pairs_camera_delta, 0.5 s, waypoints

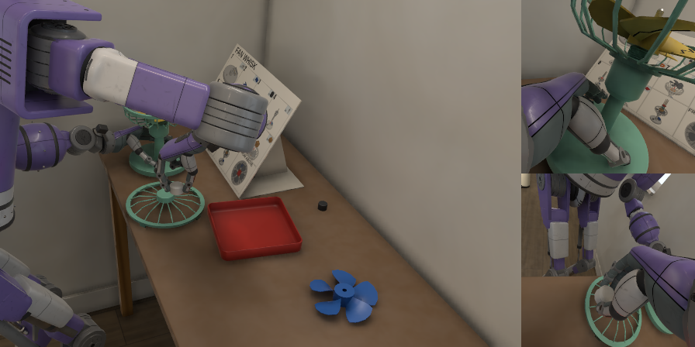R -187 27 1225, -7 84 54, -98 -17 14, 24, tips 16 27 124, 24 65 126, 7 66 125, -10 43 55. L -278 -62 1526, 83 52 22, -22 66 -72, 96, tips 18 7 123, 21 -106 124, 4 -106 125, -13 -107 121. Base. Camera 822, 7 -84 -53

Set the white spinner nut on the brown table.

R: position x=+23 y=+125 z=-34 rotation rx=-2.6 ry=+25.7 rz=+16.3 grip=-15 thumb thumb_x=+3 thumb_y=+19 thumb_z=-5 index index_x=-2 index_y=-10 index_z=-3 middle middle_x=+0 middle_y=-7 middle_z=-2 ring ring_x=+0 ring_y=-1 ring_z=+1 | L: position x=-1 y=+4 z=+2 rotation rx=+0.1 ry=-0.1 rz=+0.4 thumb thumb_x=-7 thumb_y=+0 thumb_z=+0 middle middle_x=+0 middle_y=+0 middle_z=+0 ring ring_x=-2 ring_y=+3 ring_z=+2 | base forward=+0 left=+0 turn_left=+0.0
